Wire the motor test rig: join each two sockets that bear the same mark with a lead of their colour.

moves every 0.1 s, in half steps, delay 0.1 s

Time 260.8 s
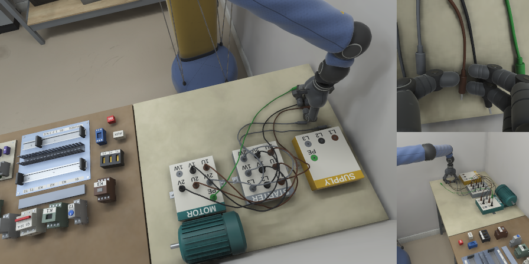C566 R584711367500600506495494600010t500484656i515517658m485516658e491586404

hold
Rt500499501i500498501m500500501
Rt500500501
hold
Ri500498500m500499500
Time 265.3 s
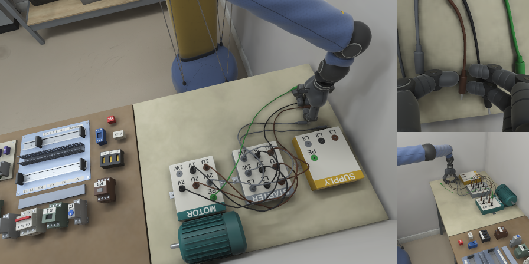C566 R585711368500600505496495600012t500482657i515517659m485516659e491586404

Rt500503499i500497499
Ri500497499m500497499
Rt500502500m500497500
Rt500502500
Ri500498500m500497500
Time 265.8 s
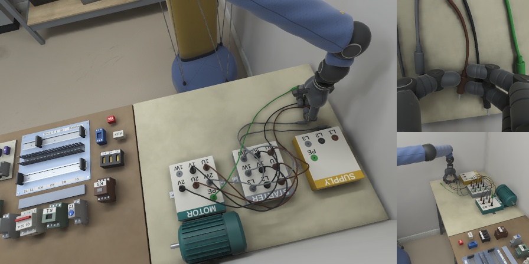C566 R585711368500600505496495600007t500485656i515514658m485514658e491587404

Rt500503500i500497500
R501498503t500505498i500496499m500495499
R501478503t500510495i500491496m500490496
R501450503498504499500t500516490i500486492m500485492
R500414500490512497500t500513492i500488494m500488494
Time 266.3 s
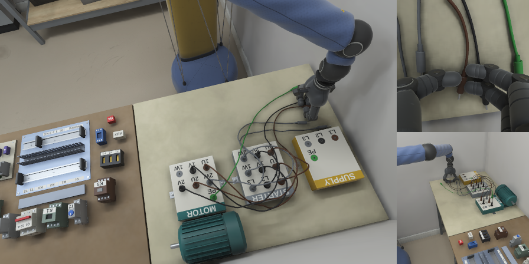C566 R585709368500600505496495600004t500486657i515513659m485513659e490586404

R500392500485522494500t500512494i500491496m500490496
R502380496485538490500i500491496e449438472
R504384489489556483500t500514492i500489494m500488494e440452472
R507400483492574473500t500516490i500486493m500485493
R508420482495588468500t500517489i500485492m500484492
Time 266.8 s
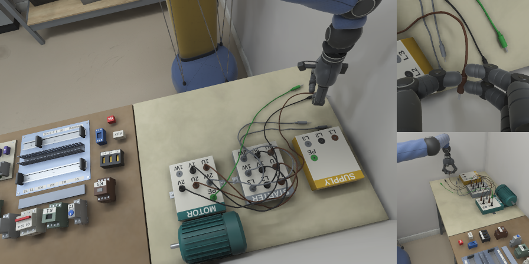C566 R586681365510599491530505595003t500487658i515512659m485513659e476571396

R508438477499594461500
R510452478502594455500t500518488i500485492m500484491
R510464478504590452500e419548481
R510466478508588448500
R510472478513586443500
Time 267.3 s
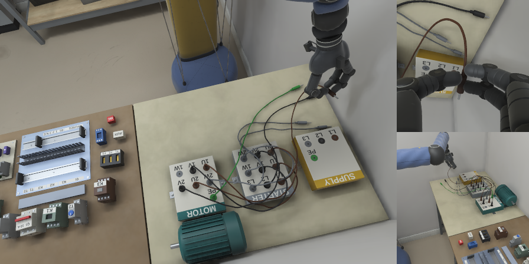C566 R588667359532591473589481542002t500487658i515511660m485512660e455576390

R509476475518584439500
R509482475519580435500e426596503
R510484474523574433500e429600509
R511486476525570429500e431612517
R511490476530566425500e431622526
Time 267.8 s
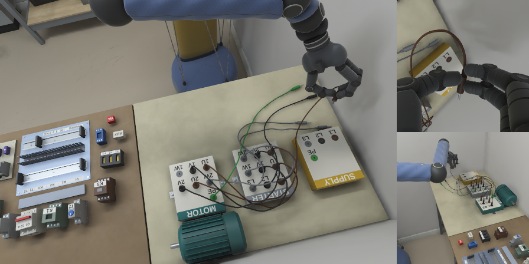C566 R592661351553573457569433472002t500487658i515511660m485512660e437597389

R509494475532560422500e435628535
R508496473534556421500e442630543
R511502472536550417500e453630552
R514504471537544415500e466628559
R512514470539538412500e481630567
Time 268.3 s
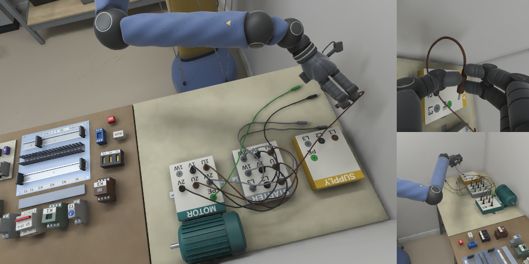C566 R595659343569546444490429430002t500487658i515511660m485512660e423627398

R515522469537532411500e499632577
R517546466534524414500e519630586
R519568465528518420500e540622590
R519590469520510438500e552598581
R520596477510506460500e555568562
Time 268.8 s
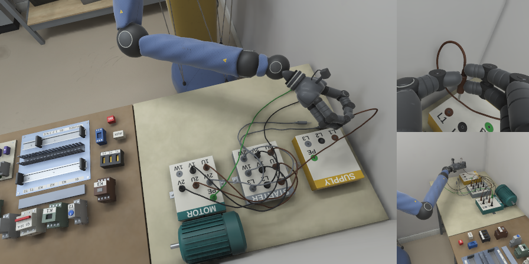C566 R599668334577513437439484422002t500487658i515511660m485512660e425658417

R517582486504504480500e549540540
R513562493500502491500e537524525
R507530499
R504514502t500516490i500487493m500486493
Rt500513492i500489494m500488494
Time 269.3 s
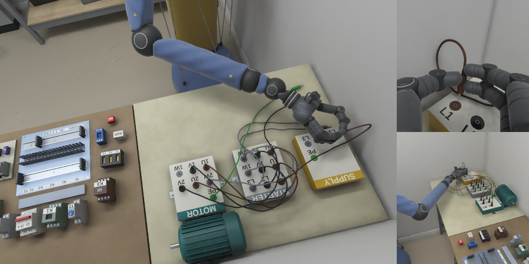C566 R602683330577505436436496423002t500487658i515511660m485512660e434668426

hold
hold
hold
R504496505
hold
hold
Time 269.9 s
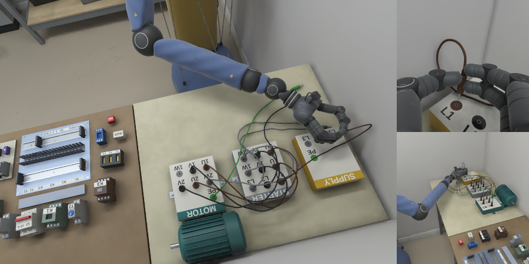C566 R603684330577505436436496423002t500487658i515511660m485512660e434668427

R501498503
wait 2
R506508506493500505500
R510518508488500509500
R508520507
R503514504
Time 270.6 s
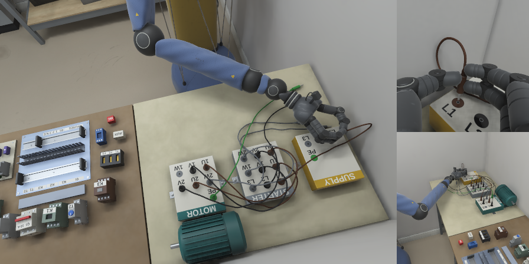C566 R604686331577504436437489423002t500487658i515511660m485512660e436669427

R501510503
R502504501
R501504503
R498504504
R498504504t500516490i500488493m500486493
